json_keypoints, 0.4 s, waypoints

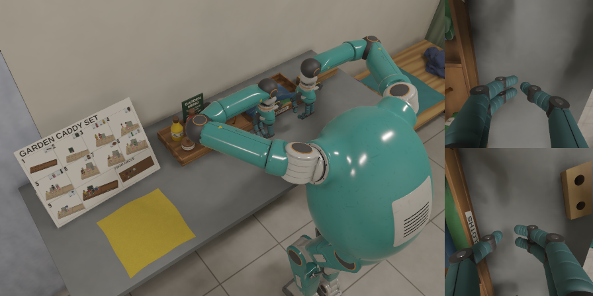R 378 -100 897, 0 1 -100, -100 -1 0, 20, tips 0 -36 146, 12 1 142, -12 1 142. L 380 100 898, 0 0 -100, -100 0 0, 4, tips 0 11 146, 12 -10 146, -12 -10 146. Base. Camera -447 881 2074, 55 -39 -74, -58 -81 0
{"right": {"points": [378.6, -100.6, 1016.9, 398.4, -99.4, 896.9, 358.5, -99.8, 896.9], "thumb": [0.0, -36.2, 145.6], "index": [11.5, 0.9, 141.8], "middle": [-11.5, 0.6, 141.8]}, "left": {"points": [380.0, 100.5, 1018.4, 368.2, 100.3, 898.4, 392.2, 100.3, 898.4], "thumb": [0.0, 11.2, 145.7], "index": [11.5, -9.7, 146.3], "middle": [-11.5, -10.1, 146.5]}, "base": [0.0, 0.0, 0.000]}

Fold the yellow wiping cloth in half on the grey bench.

{"right": {"points": [379.9, -99.4, 1016.7, 398.9, -99.2, 896.5, 358.1, -99.7, 897.0], "thumb": [0.0, -36.0, 145.2], "index": [11.5, 1.2, 142.2], "middle": [-11.5, 0.5, 141.9]}, "left": {"points": [379.1, 101.2, 1018.2, 368.0, 100.6, 898.0, 392.9, 100.7, 898.3], "index": [11.5, -9.6, 147.1], "middle": [-11.5, -10.6, 146.6]}, "base": [-1.8, 52.4, 0.001]}
